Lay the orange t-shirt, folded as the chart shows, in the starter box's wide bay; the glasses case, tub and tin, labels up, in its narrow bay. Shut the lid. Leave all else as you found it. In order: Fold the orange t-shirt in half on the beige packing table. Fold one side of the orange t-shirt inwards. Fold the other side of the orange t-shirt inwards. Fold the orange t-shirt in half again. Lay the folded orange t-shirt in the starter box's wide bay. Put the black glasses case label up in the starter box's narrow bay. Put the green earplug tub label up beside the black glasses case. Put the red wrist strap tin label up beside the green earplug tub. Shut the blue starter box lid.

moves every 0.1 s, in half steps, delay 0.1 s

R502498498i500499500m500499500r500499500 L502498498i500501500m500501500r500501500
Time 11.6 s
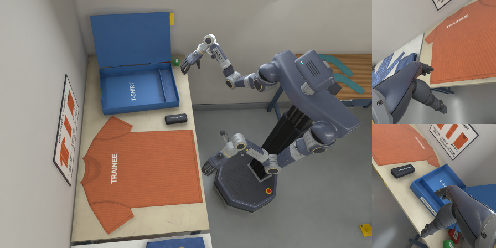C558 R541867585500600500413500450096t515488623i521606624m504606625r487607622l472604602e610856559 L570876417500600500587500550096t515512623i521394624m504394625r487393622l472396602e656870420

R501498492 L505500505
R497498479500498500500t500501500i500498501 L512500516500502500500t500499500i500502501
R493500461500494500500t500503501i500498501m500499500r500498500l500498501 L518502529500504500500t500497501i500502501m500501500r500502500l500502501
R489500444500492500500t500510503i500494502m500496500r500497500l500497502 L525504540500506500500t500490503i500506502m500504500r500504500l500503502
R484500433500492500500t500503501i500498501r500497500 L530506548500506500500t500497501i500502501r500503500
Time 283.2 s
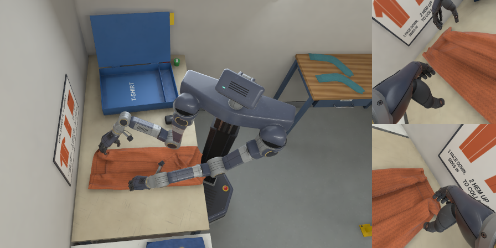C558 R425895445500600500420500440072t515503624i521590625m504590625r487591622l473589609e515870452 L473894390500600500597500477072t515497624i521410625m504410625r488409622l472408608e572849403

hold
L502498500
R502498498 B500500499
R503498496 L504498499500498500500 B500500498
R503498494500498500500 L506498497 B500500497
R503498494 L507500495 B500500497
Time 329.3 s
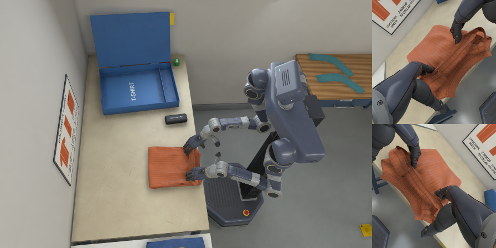C558 R551910457503600500409503458096t515488623i521605625m504607625r487607621l472603603e647864484 L555909413503600501598497480096t515512623i521395625m504393626r487393622l472395602e652867385

R522498501500500502500 L524500503500500502500
R522498501499500504500 L522498503499500506500
R524498503499500506500e532482502 L522496503499500506500
R524496503499500506500 L522494503499500506500
R520494503499500506500 L522496503499500506500
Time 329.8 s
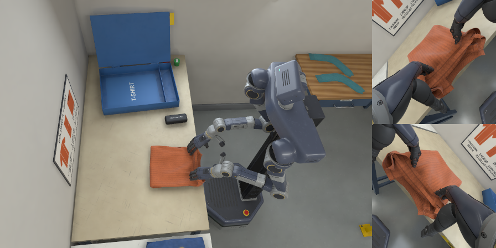C558 R557909457500600500409500458096t515488623i521605625m504607625r487607621l472603603e655859483 L560909414500600500598500481096t515512623i521395625m504393626r487393622l472395602e658864382

R516496502499500506500 L516496502499500506500
R512498502 L510496501499500504500
L506498501
hold
hold
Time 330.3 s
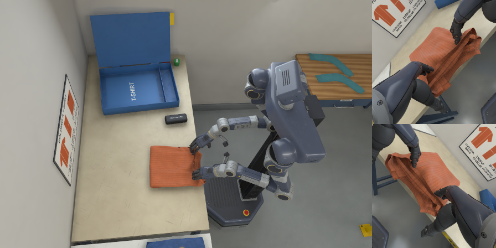C558 R560908458497600499409497458096t515488623i521605625m504607625r487607621l472603603e661856483 L563908414496600500598504481096t515512623i521395625m504393626r487393622l472395602e663862380

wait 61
R506498503500500502500 L506500501500500502500
R510500503499500504500e515492512 L510500501499500504500
R518500502499500506500e523486513 L516500502499500506500
R522500501499500508500 L522500503499500508500
R524502501499500510500 L526500503499500510500
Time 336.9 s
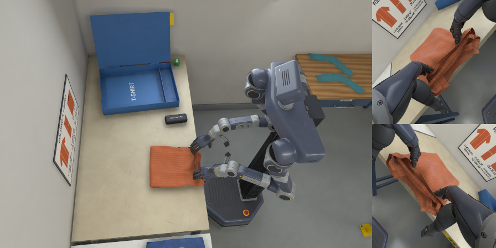C558 R562908458494600499409494458096t515488623i521605625m504607625r487607621l472603603e663854485 L565909414494600499598506480096t515512623i521395625m504393626r487393622l472395602e666860379

R526504503501500510500 L526502503499500510500
R528504504501500510500 L526506501499500510500
R526506503499500510500 L526506503499500510500e533474494
R526508503499500510500 L526508503499500510500
R526510503499500510500 L526510503499500510500
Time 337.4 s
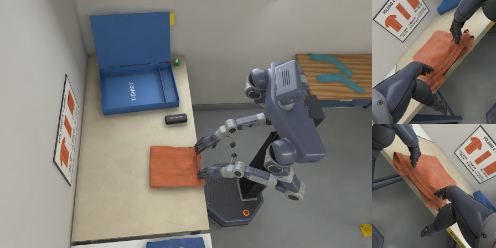C558 R568909459485599498410486458096t515488623i521605625m504607625r487607621l472603603e672847487 L571909415485599498597515480096t515512623i521395625m504393626r487393622l472395602e675854377

R526510503498500512500 L526510503498500512500
R524510503498500512500 L526510503498500512500
R524512503499500510500 L524512503499500510500
R524512503499500510500 L524512503499500510500
R524512503498500512500 L522512501498500512500
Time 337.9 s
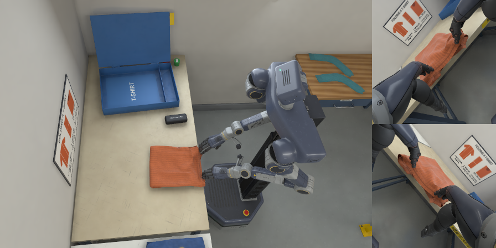C558 R574912459475597497412476458096t515488623i521605625m504607625r487607621l472603603e678840493 L578912415474597497595524480096t515512623i521395625m504393626r487393622l472395602e685846384

R524512503498500512500 L524512503498500512500
R522512505501500510500 L522512503501500510500
R518512504501500510500 L520512505501500508500
R514510502499500508500 L514510504499500508500
R510506499 L510508501
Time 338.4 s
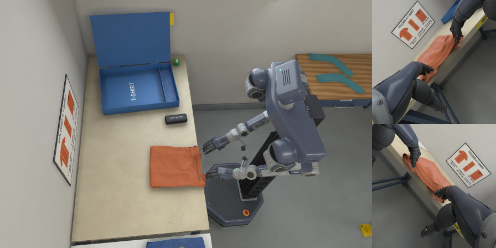C558 R580915460465593496415466459096t515488623i521605625m504607625r487607621l472603603e681836498 L583915416465594496592534480096t515512623i521395625m504393626r487393622l472395602e691837406

R504504501500500502500 L504504499500500502500e499492524
hold
L500500500
hold
hold
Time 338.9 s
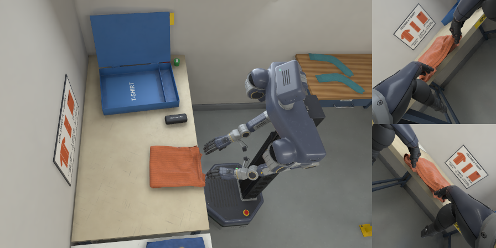C558 R581916461462593496416464459096t515488623i521605625m504607625r487607621l472603603e681836500 L585916417463593495591536480096t515512623i521395625m504393626r487393622l472395602e690834413

hold
L498502500
R498500498
hold
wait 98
Le502504486
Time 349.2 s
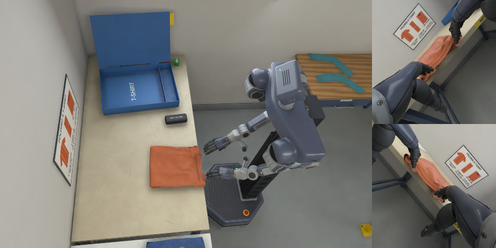C558 R581916460463593496416464459096t515488623i521605625m504607625r487607621l472603603e681836499 L585916417463593495591536480096t515512623i521395625m504393626r487393622l472395602e690835413

hold
R498498502498500502500 L499496496502500502500
R495494505494500501500 L497492490505500505500e505502476
R491490509489500505500 L496488485509500505500
R487484510487502506500 L495486479513500508500
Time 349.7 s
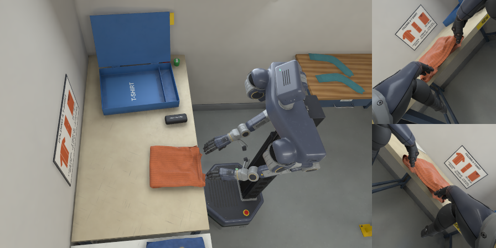C558 R581915461462592493417462460096t515488623i521605625m504607625r487607621l472603603e681836502 L584915415461592498590538481096t515512623i521395625m504393626r487393622l472395602e691835409

R483486510485502508500 L491488479515500512500
R479490507483502510500 L488490484514498514500
R479496503484500512500 L485496490510498515500
R478500499490502517500 L480500495506498519500
R478504497493504519500 L478502499505498521500
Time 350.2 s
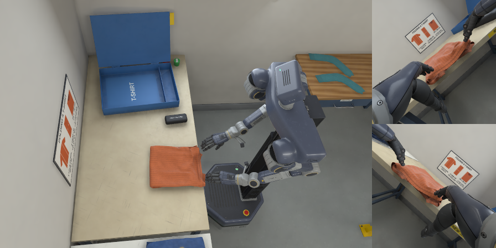C558 R575912462453586480421449467096t515488623i521605625m504607625r487607621l472603603e676840513 L581912411449586508585551486096t515512623i521395625m504393626r487393622l472395602e691837404

R476504495493504521500 L476504499503498521500
R475504493491502521500 L472506498503496521500
R473504492491502521500 L470504500503496523500
R471506494493502519500 L470504500503498523500
R469508494493502519500 L468508500503498521500
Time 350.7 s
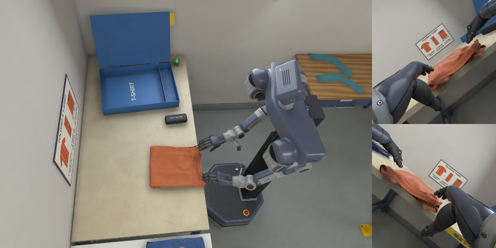C558 R568913461436573476432432474096t515488623i521605625m504607625r487607621l472603603e670847513 L573913411433573508573568491096t515512623i521395625m504393626r487393622l472395602e684844412

R467510494493504519500 L464512499503498521500
R463514493493504519500 L462514499503496521500
R463518493493502521500 L464518497503496521500
R467520494493502521500 L468522498501498520500
R474526495494502517500 L474526499502498518500
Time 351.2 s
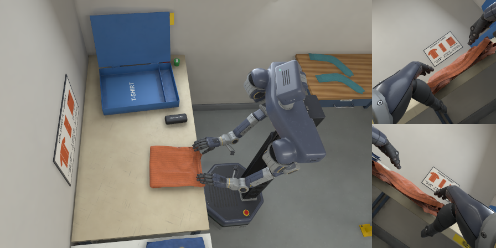C558 R558916459423558473445418480096t515488623i521605625m504607625r487607621l472603603e660856510 L563916411419558508558581494096t515512623i521395625m504393626r487393622l472395602e673853413

R480532495496502512500 L480530499502498514500
R488534496497502508500 L488534498501500508500
R494534499 L494534499499500504500
R498528500500500502500 L498528500500500502500
R500520500 L500522500
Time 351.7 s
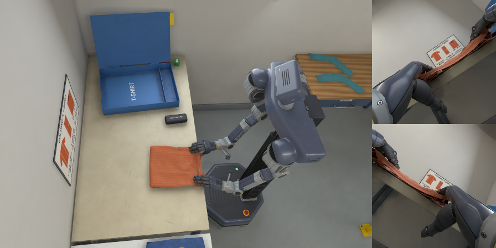C558 R554924458418550473453413484096t515488623i521605625m504607625r487607621l472603603e648864506 L558924411414550508550587495096t515512623i521395625m504393626r487393622l472395602e661861410

R502514500 L502512500
L502504500
Ri499500500
L500500500
hold
Li500498500
hold
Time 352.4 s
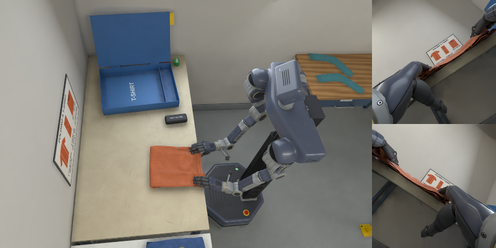C558 R554927458418550472453413484096t515488623i521607624m504607625r487607621l472603603e645865505 L558927411414550508550587495096t515512623i521395624m504393626r487393622l472395602e658863409

hold
Ri500498501m500499500
Li500501501
hold
hold
Ri501497501
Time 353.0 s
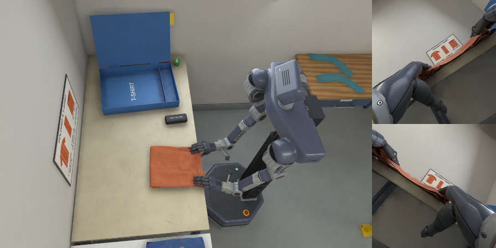C558 R554927458418550472453413484096t515488623i521607624m504606625r487607621l472603603e645865505 L558927411414550508550587495096t515512623i521394624m504393626r487393622l472395602e658863409

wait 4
R500502500 L502502500
R502504500 L502504500
R504504499 L502504500e495500505
R506504499i500497501 L504502501
R508502501 L508502501
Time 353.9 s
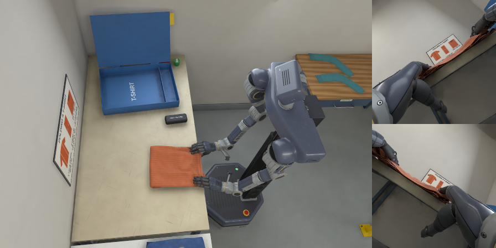C558 R554927458418550472453413484096t515488623i521607624m504607625r487607621l472603603e645865505 L559927411414550508549587495096t515512623i521394624m504393625r487393622l472395602e657863409

R508502501 L510502501m500501500
R510502501i499496501 L510500501
R512502502 L512500502
R514502502 L512500502
R516502502 L514500502
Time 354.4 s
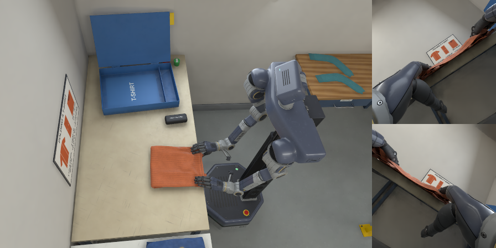C558 R556927458418550472453413484096t515488623i521606624m504607625r487607621l472603603e646865505 L561927411414550508550587495096t515512623i521394624m504393625r487393622l472395602e659862410

R516502502i500496501m500498500 L514500502m500502500
R514502502i500495501 L514500502
R512502502i500493502 L512500502
R510502501i500492502 L508500499
Ri500491503m500499501 L504500499
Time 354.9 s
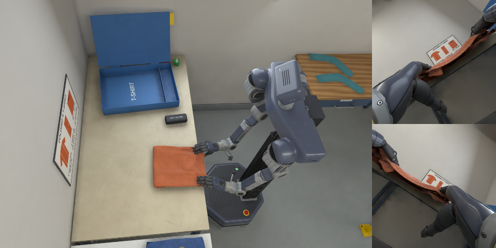C558 R559927458418549472453413484096t515488623i521605624m504606625r487607621l472603603e648864505 L564927412414550508550587495096t515512623i521394624m504394625r487393622l472395602e660861410

R504502501i500490503
Ri500489503
Ri500488502
Ri500488502 Li500502500
hold
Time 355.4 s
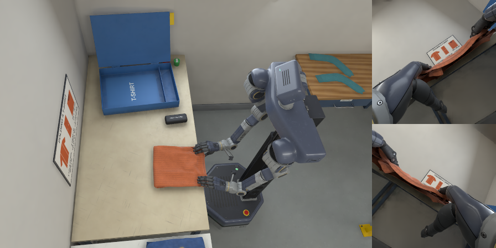C558 R560927459417549472453413484096t515488623i521602625m504606626r487607621l472603603e648864505 L565927412414550508550587495096t515512623i521394624m504394625r487393622l472395602e661861410

Ri500489503m500501500 Lm500501500
hold
Ri500490502m500501499
Li500503501
Li500504502
